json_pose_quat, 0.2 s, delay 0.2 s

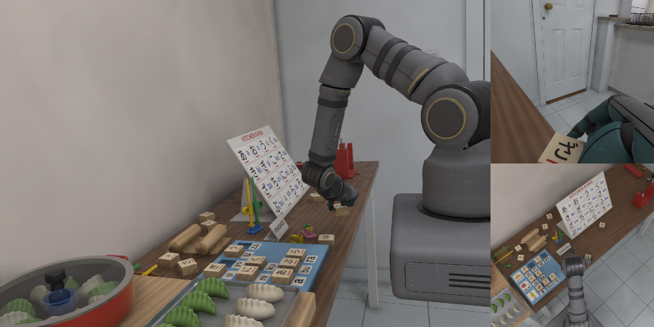R 323 -344 66, 35 -57 -74, -85 -53 1, 21, tips 13 15 104, 12 60 106, 5 37 56. Base. Camera 153 733 404, 37 -91 -18, -93 -36 -10
{"arm": {"position": [0.323, -0.344, 0.066], "rotation": [0.175, 0.818, -0.450, 0.312], "gripper": 0.021, "thumb": [0.013, 0.015, 0.104], "index": [0.012, 0.060, 0.106], "middle": [0.005, 0.037, 0.056]}, "base": [0.000, 0.000, 0.000]}

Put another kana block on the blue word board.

{"arm": {"position": [0.324, -0.331, 0.078], "rotation": [0.119, 0.879, -0.313, 0.339], "gripper": 0.007, "thumb": [0.014, 0.027, 0.102], "index": [0.014, 0.048, 0.103], "middle": [0.005, 0.037, 0.053]}}
